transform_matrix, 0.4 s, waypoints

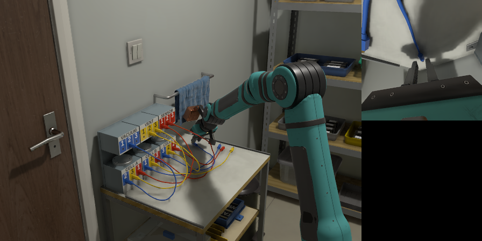R 891 -201 33, 63 -5 -78, 8 100 0, 20. Base. Camera -283 763 769, 74 -55 -39, -61 -79 -2
matrix: -0.775 0.083 0.626 0.891 0.062 0.997 -0.054 -0.201 -0.629 -0.003 -0.778 0.033; gripper: 0.020
base: 0.000 0.000 0.000

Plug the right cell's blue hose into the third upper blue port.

matrix: -0.775 0.083 0.626 0.894 0.063 0.997 -0.054 -0.200 -0.628 -0.003 -0.778 0.026
